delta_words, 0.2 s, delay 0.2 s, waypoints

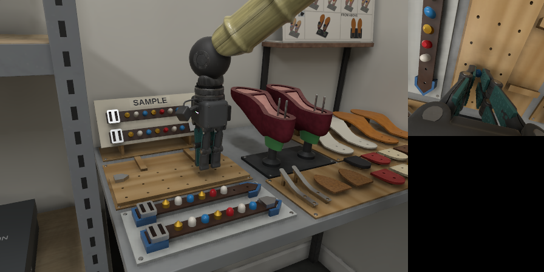R 14 288 621, 0 100 0, -42 0 91, 12. Camera 325, 1 35 94, 100 -2 0

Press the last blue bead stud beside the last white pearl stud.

R right 26 up 6 near 31 tipaway 0 close 12
